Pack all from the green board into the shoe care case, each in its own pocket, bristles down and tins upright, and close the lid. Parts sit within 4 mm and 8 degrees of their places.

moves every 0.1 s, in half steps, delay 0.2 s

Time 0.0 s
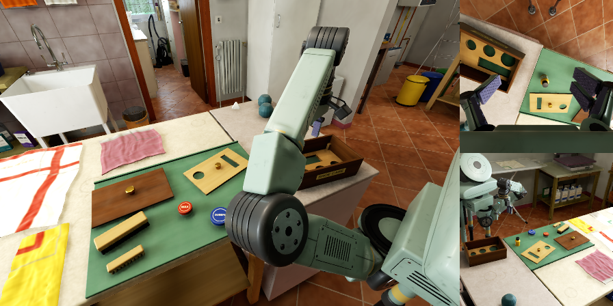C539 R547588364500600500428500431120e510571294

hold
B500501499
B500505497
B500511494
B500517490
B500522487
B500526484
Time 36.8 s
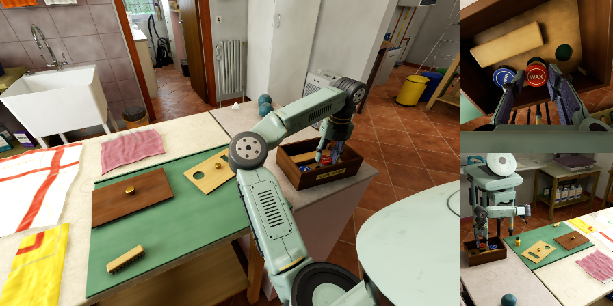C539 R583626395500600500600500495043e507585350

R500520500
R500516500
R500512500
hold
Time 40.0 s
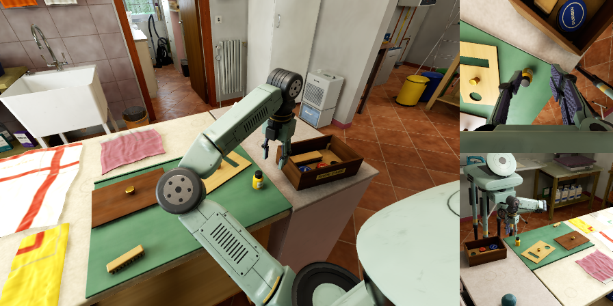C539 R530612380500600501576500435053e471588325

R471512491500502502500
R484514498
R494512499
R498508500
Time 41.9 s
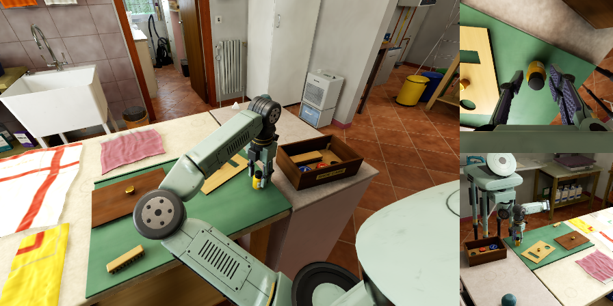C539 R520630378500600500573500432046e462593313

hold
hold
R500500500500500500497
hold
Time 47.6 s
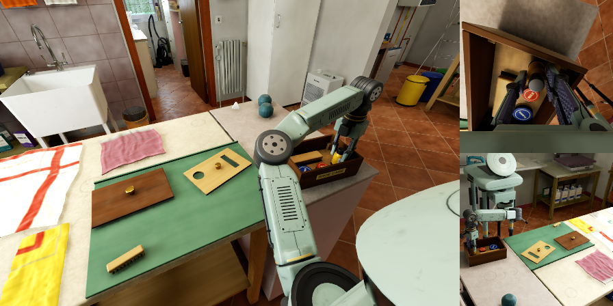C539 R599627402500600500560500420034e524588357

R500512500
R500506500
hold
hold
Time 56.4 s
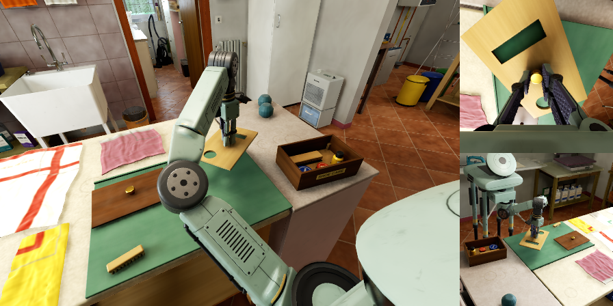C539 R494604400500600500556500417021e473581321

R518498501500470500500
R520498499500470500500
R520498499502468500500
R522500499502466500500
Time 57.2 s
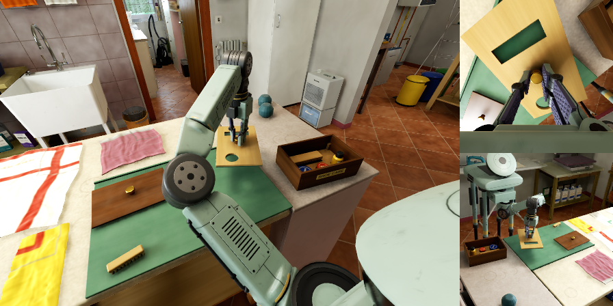C539 R504604400499600500590501456021e476576320

R547504497500430500500e510502514
R549504497500426500500e512496512
R547504499500426500500e512502516
R547504499500426500500e511502518
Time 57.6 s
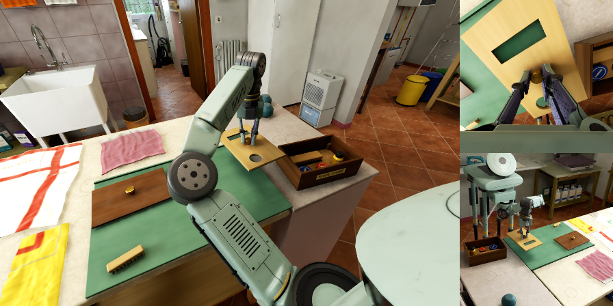C539 R514606400500600500600500506021e478577323

R549506499500426498500e511508520
R549504499500426498500e514500514
R549504499500426500500e517504519
R549504497500428500500e519500521
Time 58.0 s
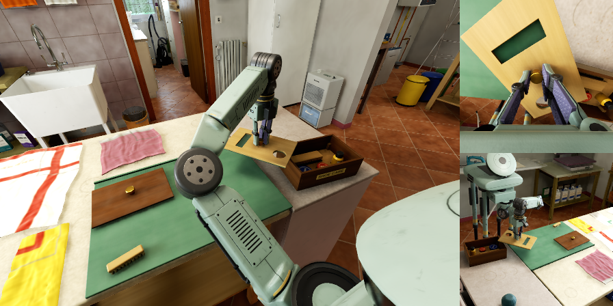C539 R526607400500600500577500564021e481578328

R555506498500432500500e521502523
R563506498500436500500e524504526
R563506498500454500500e527500524
R557504499500474498500
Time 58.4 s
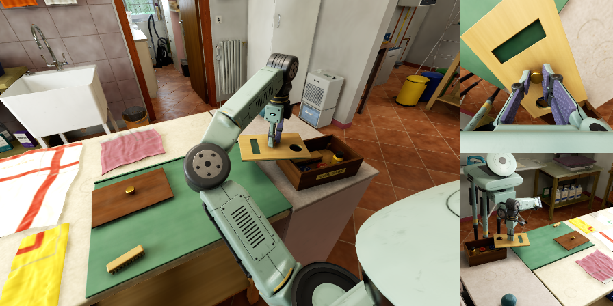C539 R536608400499600500540500592021e484578331

R545504499500488498500
R533504499
R520500499e511504510
R510498500e506510511
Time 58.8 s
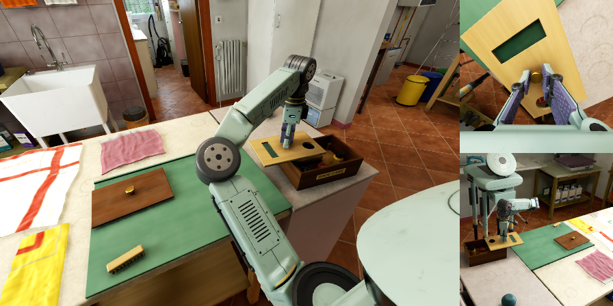C539 R547609400500600500523500597021e490577336

R504500501e503510509
hold
hold
hold
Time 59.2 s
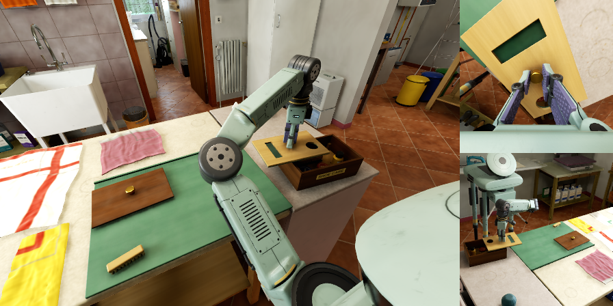C539 R549609400500600500523500597021e491579338

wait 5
R516500500
R530502501
R538502502
R540502502
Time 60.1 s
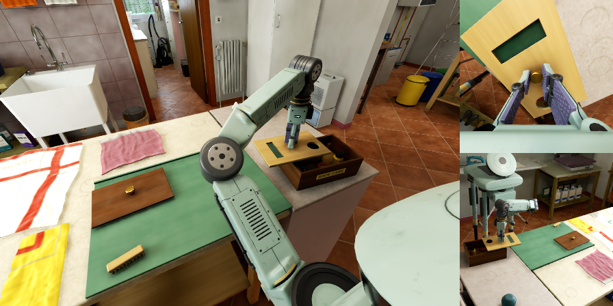C539 R552609400500600500523500597021e492579338

R540502502
R540502500
R540502500500498500500
R538502502
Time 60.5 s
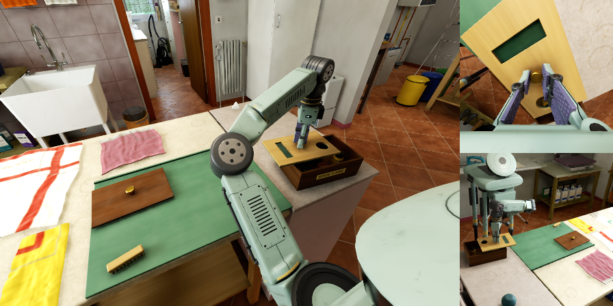C539 R560610400500600500523500597021e497578341

R540502502
R540502502
R540502500
R538504502
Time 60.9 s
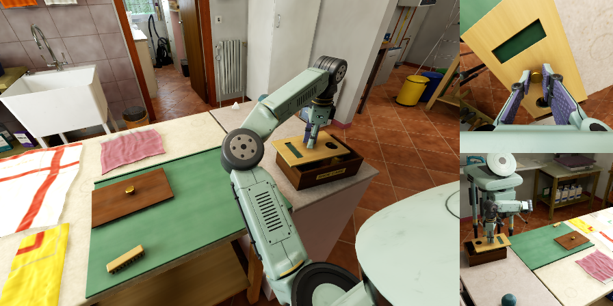C539 R569611401500600500522500598021e504578344

R534510501
R528516500
R518526501
R506534501
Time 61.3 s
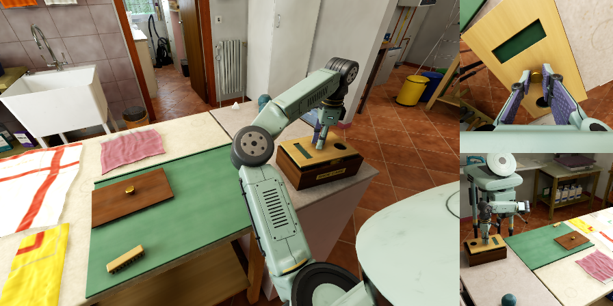C539 R577613401500600500522500598021e509578347

R500538500
R498534500
R500526500
R500518500
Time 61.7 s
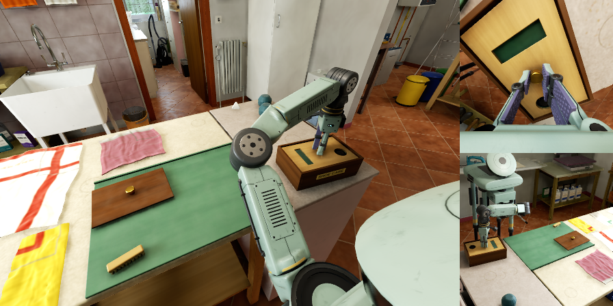C539 R579620401500600500522500598021e509580348

R500514500
R500512500
R500508500
hold
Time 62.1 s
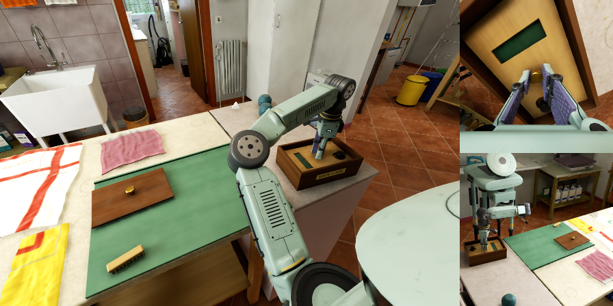C539 R579624401500600500522500598021e508582349

hold
R500502500500500500510
hold
hold
hold
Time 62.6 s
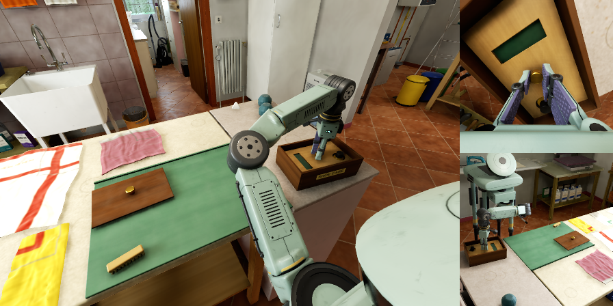C539 R579625401500600500522500598022e507583349

R500490500
R500472500
R498458498
R494454497e507486495
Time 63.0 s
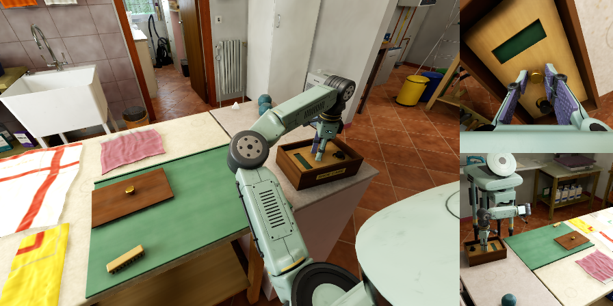C539 R579624401500600500522500598031e507582349

R491458495e502494498
R487464492e495506503
R481472489e488510502
R476478486
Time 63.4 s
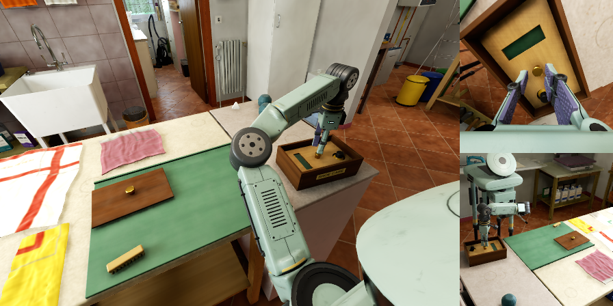C539 R578615401500600500522500598031e509580348

R468486483500498500508
R465492480
R455498475500496502500
R442502467500496502500
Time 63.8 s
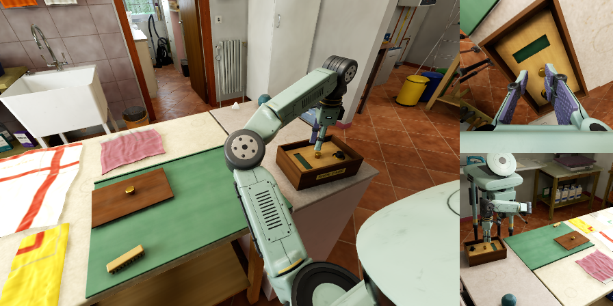C539 R573610398500600501522499598033e504580347

R427506460498492500500
R416510453498490500500e421512451
R407512447498486500500e416516442
R403512446500482500500e417516433
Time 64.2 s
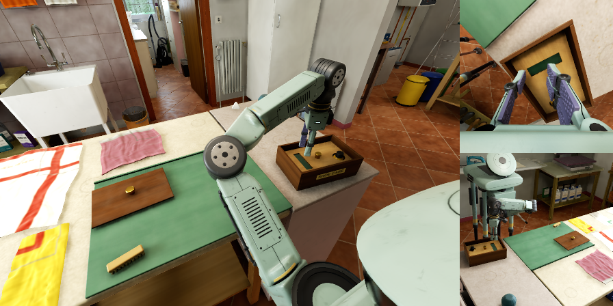C539 R560610390500600501518499598039e492580339

R403510446498480500500e424514428
R407510447498480500500e432516427
R407510447498480502500e437518423
R403512445498480502500e440522418
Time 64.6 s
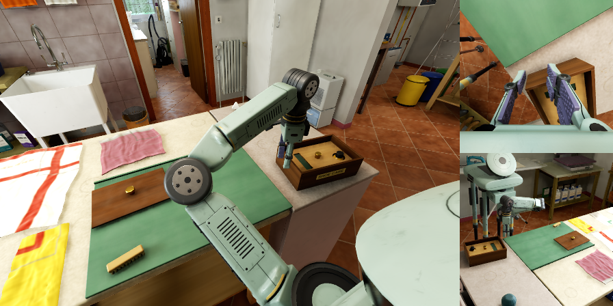C539 R540613378500600501505499600039e474583324

R405510447498480500500e447518411
R409510449498480500500e462498395
R407510447498478502500e468498392
R407510445498478502500e473510401
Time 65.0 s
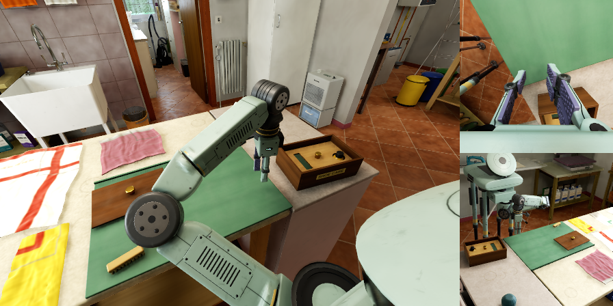C539 R519615366500600501490499600039e461588306

R405510447498480500500e482502392
R405512447500480500500e490502395
R407510447500480502500e490518409
R407510447500480502500e502510411
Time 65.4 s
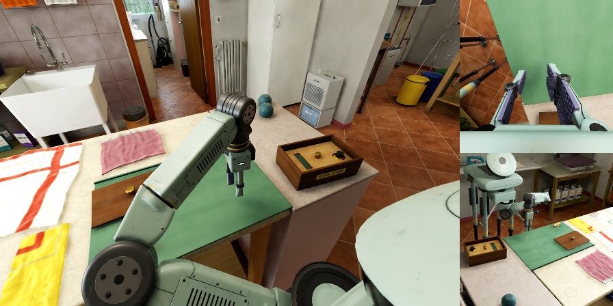C539 R499617354500600500474500597039e455588281

R405510447498478500500e512498407
R405510445498478500500
R407510447500480502500e516504424
R407512449500482502500e523494429
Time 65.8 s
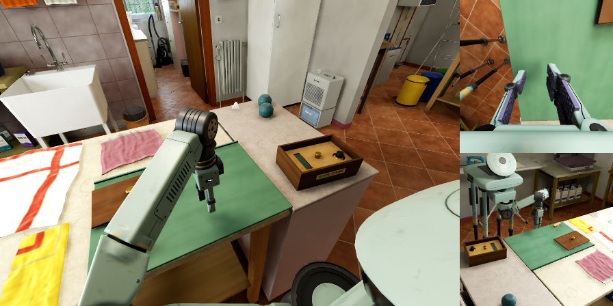C539 R478620342500600500459500591039e456590261

R405510447500482502500e519502440
R405510447500486502500
R405512447500488500500e517504456
R407510447500490500500e522490461
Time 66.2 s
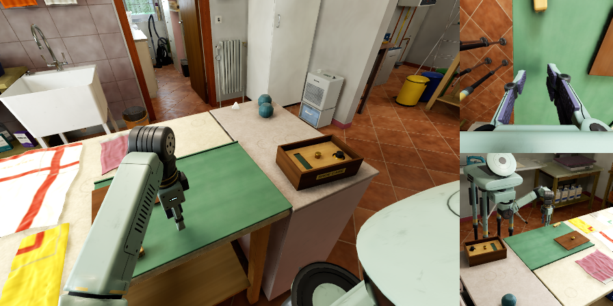C539 R458622330500600500447500584039e460591245

R413508450500494502500
R424508456
R442508469
R461506480
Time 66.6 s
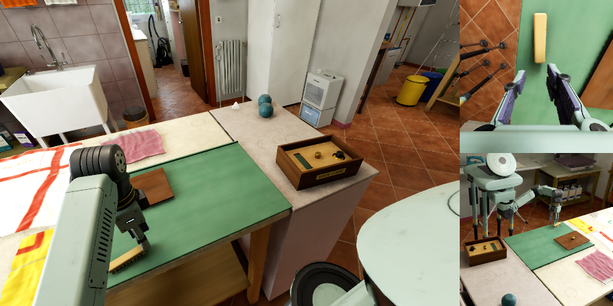C539 R437624318500600500440500580039e463592237

R478502488
R487500494
R494500497
hold
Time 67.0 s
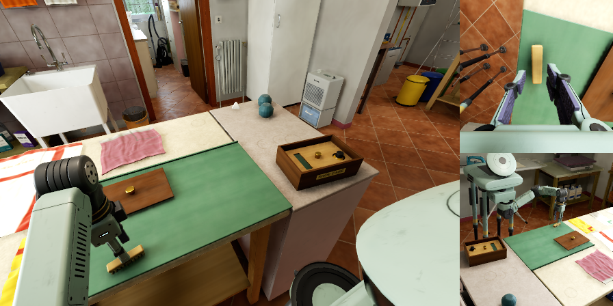C539 R428625313500600500441500580039e463594235

hold
hold
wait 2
R500518502500498500500
R500534502
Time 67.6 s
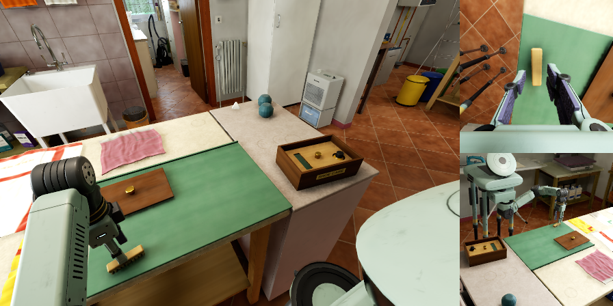C539 R427625312500600500441500580039e463594235

R500538502
R500534500500500500480
R500524500
R500514500
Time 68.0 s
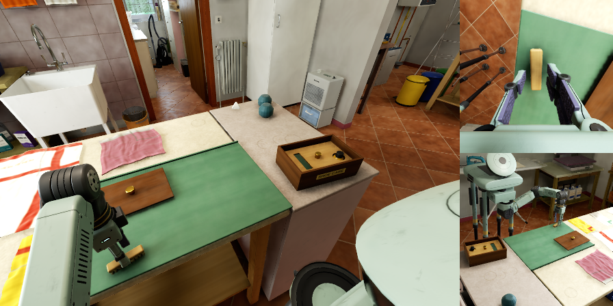C539 R427631313500600500440500580039e463597234

R500506500
hold
hold
hold
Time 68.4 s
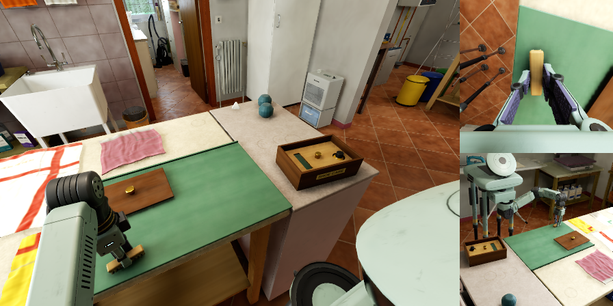C539 R427635313500600500440500580023e462598233

R500500500500500500495
hold
hold
hold
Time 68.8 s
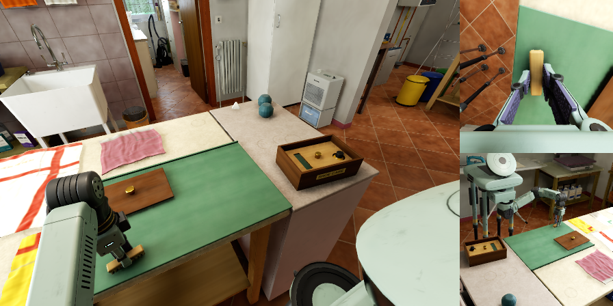C539 R427635313500600500440500580023e462598233

hold
R502486500
R506474503
R515472508
R528478516498502500500
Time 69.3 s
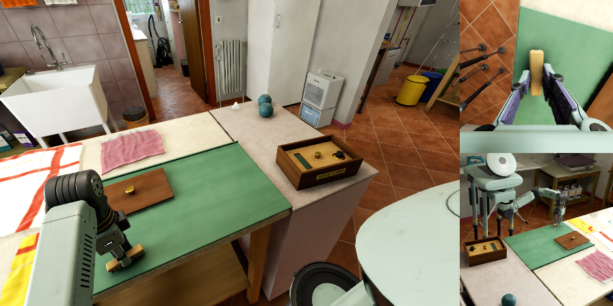C539 R427633313500600500440499580023e463598233

R542484527498504500500
R557488535500508500500
R572488544500514500500
R585486550500520498500e491488529
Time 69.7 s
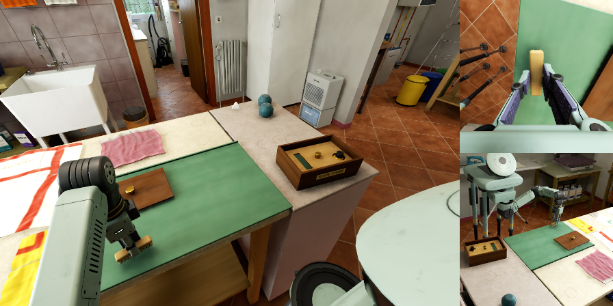C539 R435628318499600499442500581023e463594236

R589484552500528498500e486492536
R589484554500536498500
R591486555500542498500
R591486555500546498500
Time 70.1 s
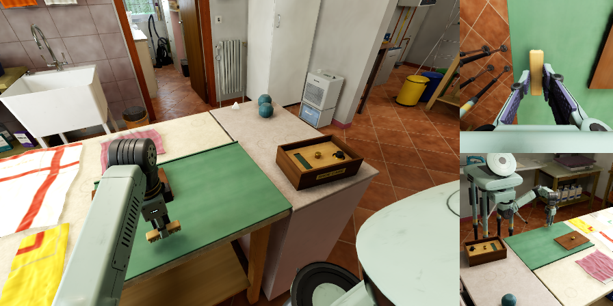C539 R453625329499600499457500590023e461591242

R591486555500548498500
R591484555502548498500
R593484555502550500500
R589486554500548500500e493492584
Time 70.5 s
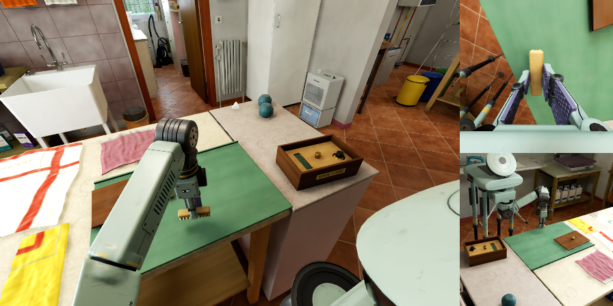C539 R473622341500600500491500600023e458588254

R589486554500548498500
R591486555500548498500
R589484554500548498500
R589484554500548498500
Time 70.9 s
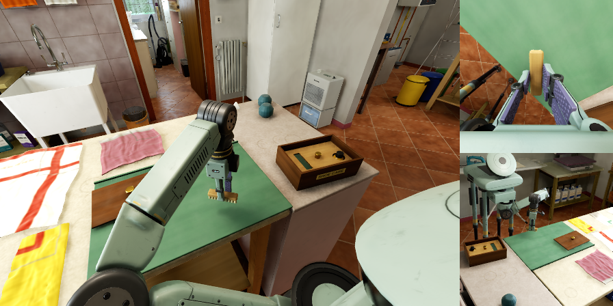C539 R493619353500600500528500596023e457585273

R589486554502548500500
R591486553502548500500
R589486552500548498500e534496596
R591486555500550498500e541498600
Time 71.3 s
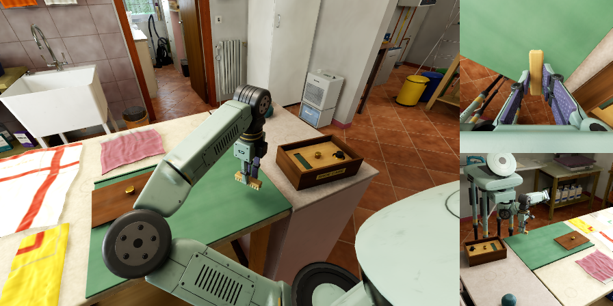C539 R513615365499600500561501579023e461581294

R589486554502546500500e549496591
R589484554502542500500
R591484555502536498500
R589486554502530498500
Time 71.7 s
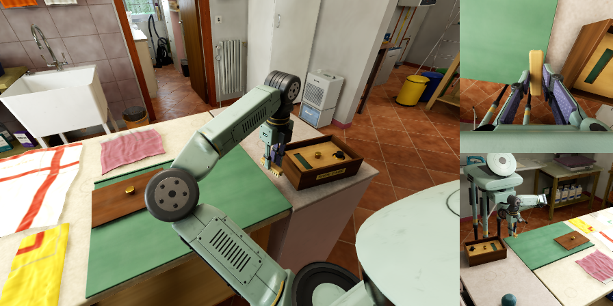C539 R533612378499600500585501552023e470580315

R587486552502524500500
R587486552500518500500
R572490546502508498500
R557492537502504498500
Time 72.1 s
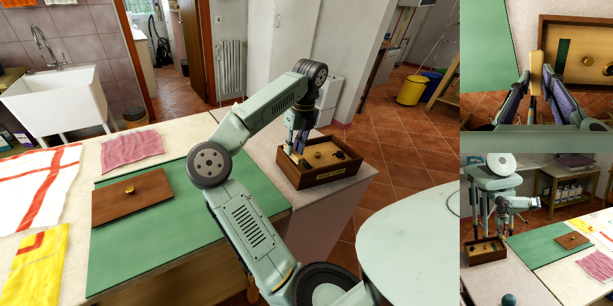C539 R552609389499600499595501532023e486578332

R537502524
R520512513
R505512505
R500508500
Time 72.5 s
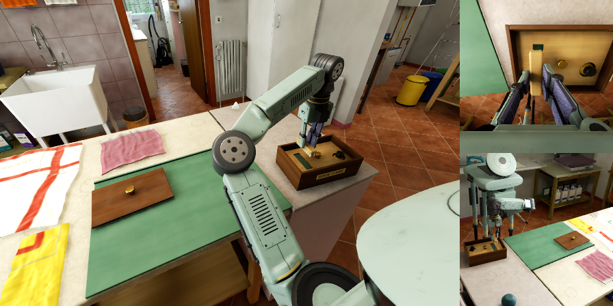C539 R564608396500600500596500529023e498577341

R500504500
hold
hold
hold
hold
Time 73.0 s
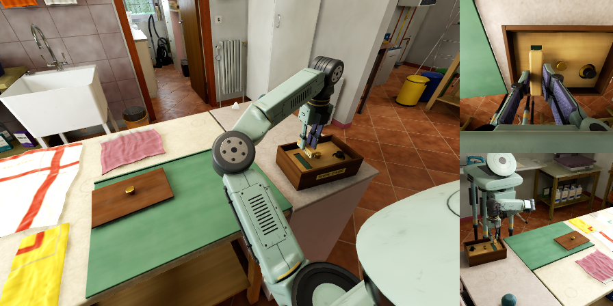C539 R564610397500600500596500529023e499577341

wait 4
R500520500
R500540500
R500550500
R500550500
R500540500502500500500
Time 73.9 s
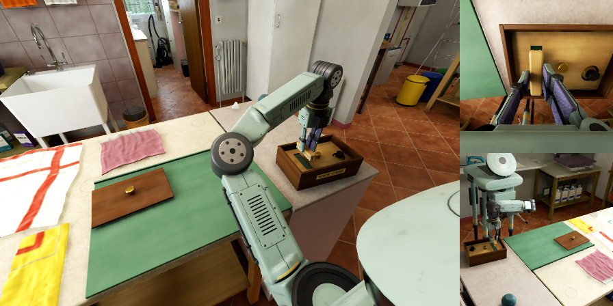C539 R564614397500600500596500529023e497579342

R500528500e491516505
R500518500
R500514500
R500508500
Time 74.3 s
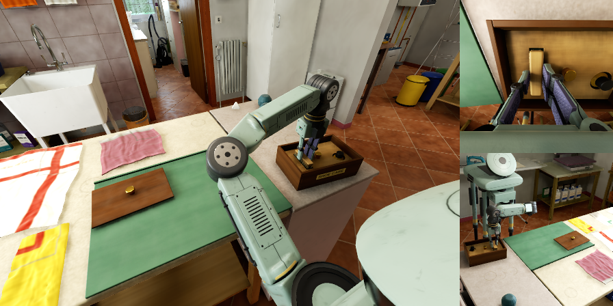C539 R564623397500600501596500529023e494583343

hold
hold
R500506500500500502510
R500506500500500502509
